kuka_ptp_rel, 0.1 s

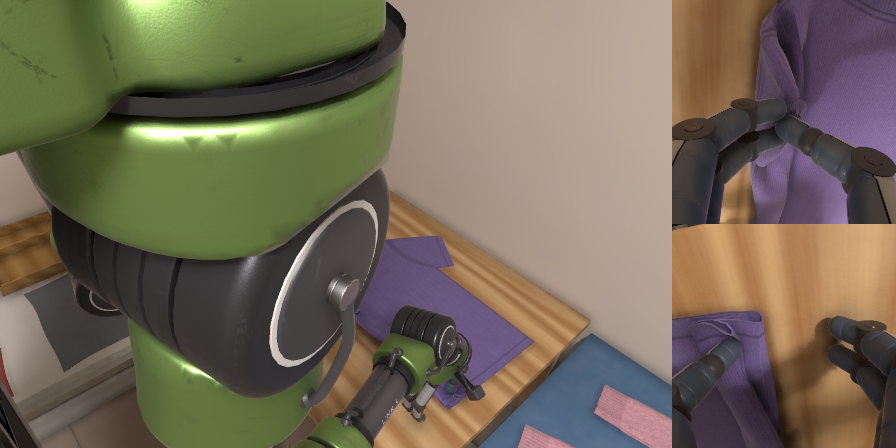R joints -15 -6 96 -16 -52 -156, 483 -141 21, 1 0 -100, -100 8 -1, 64, tips 0 -41 146, 12 40 147, -12 40 147. L joints -11 -2 101 -11 -61 -162, 514 155 77, -1 0 -100, 100 8 -1, 0, tips 0 3 139, 12 -7 143, -12 -6 143. Torso joints 716. Base. Camera -9 -394 819, 53 57 -63, 76 -65 5

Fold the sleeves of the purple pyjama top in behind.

R: GRIP(63.9)
R: SET_thumb({thumb_x 0.0, thumb_y 0.2, thumb_z -1.2})
L: PTP_REL {A1 0.26, A2 1.26, A3 -1.90, A4 0.11, A5 0.68, A6 -0.15}
